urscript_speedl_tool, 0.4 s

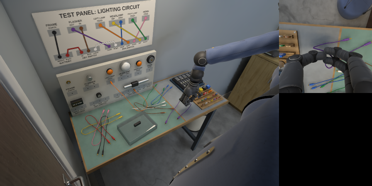R 371 827 801, -1 100 0, -87 -1 -49, 0, tips 0 -9 157, 15 5 159, -15 3 159. Base. Camera 912, 2 68 74, 100 -3 0

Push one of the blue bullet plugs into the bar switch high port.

speedl(in_tool([-0.004, -0.133, 0.143, 0.00, 0.00, 0.00]), a=5)
rq_move(255)
set_thumb([0.000, 0.000, 0.000])
set_index([0.000, 0.000, 0.000])
set_middle([0.000, 0.000, 0.000])
set_base([0.000, 0.000, 0.000])
